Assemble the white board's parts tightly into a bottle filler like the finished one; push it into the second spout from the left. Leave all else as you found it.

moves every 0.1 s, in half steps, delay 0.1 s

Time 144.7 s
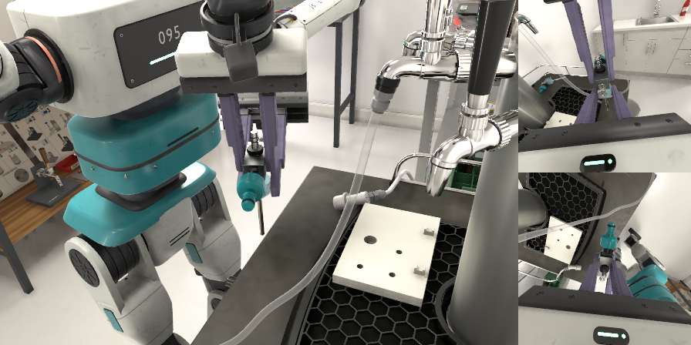C532 R492575373502597524401499512026e416509345 L492585373489545411401499512032e551539485

L500488500
hold
hold
hold
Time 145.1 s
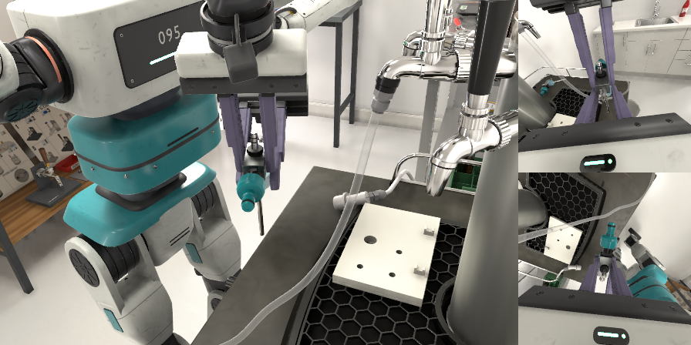C532 R492576373502597524401499512026e416509345 L492583372489544411401499512032e550537485

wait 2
L499496501
L500492500
L500488500
L500488500
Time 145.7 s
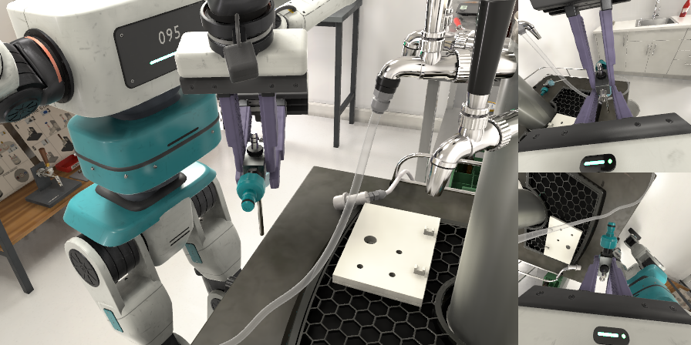C532 R492576373502597524401499512026e416509345 L492582372489545411401499512032e550536485

L500486500
L500482500
L500476500
L500474500
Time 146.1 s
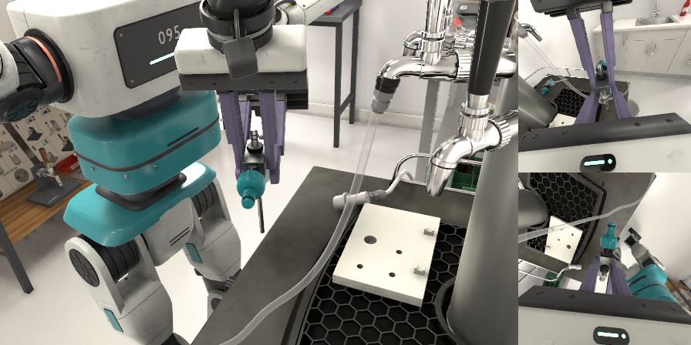C532 R492574373502597524401499512026e416509345 L492580372489546412401499512032e549533485

hold
hold
L497492500
R500518500 L497500500
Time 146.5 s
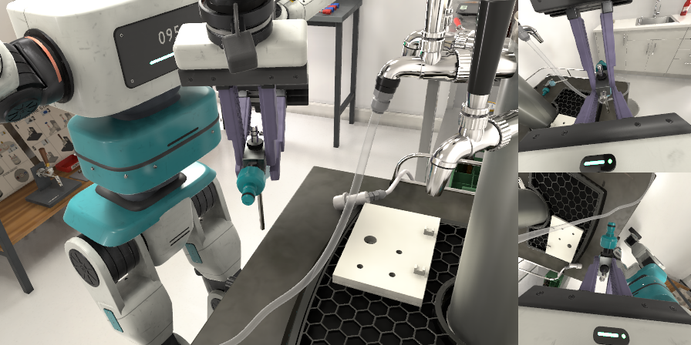C532 R492573373502597525401499512026e416508346 L492579372489546412401499512032e549532485

L499506501
L499510501
hold
L498504504
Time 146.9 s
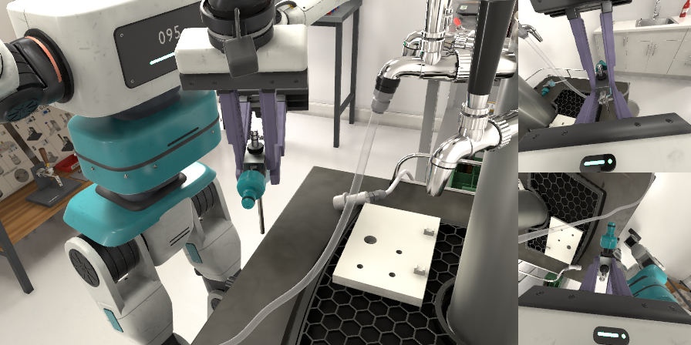C532 R492575373502597523401499512026e416508346 L492581372489545411401499512032e550534485

hold
hold
L499520501
L499540501
L500564503
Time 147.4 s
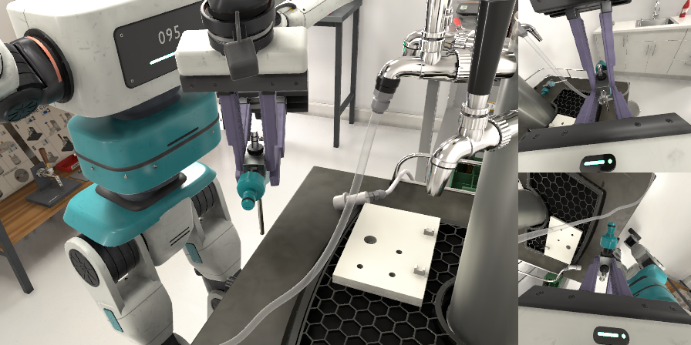C532 R492575373502597524401499512026e417509345 L491582372489544411401499512032e550536485

L500574506
L498578504
L500580503
L500580503
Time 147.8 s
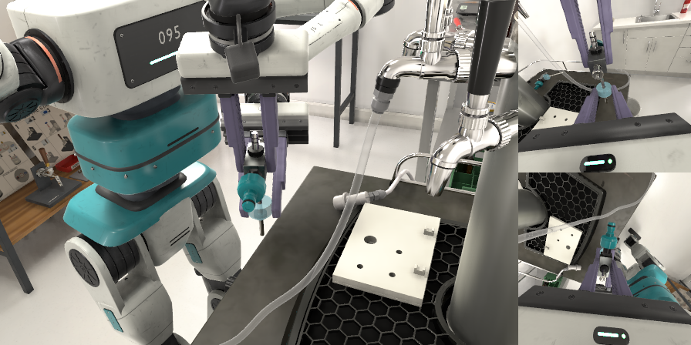C532 R492576373502597524401499512026e417509345 L491597373489544411401499512032e552550483

L500578503
L500568503e495564507
L500556503e495550507
L504524502e498522507
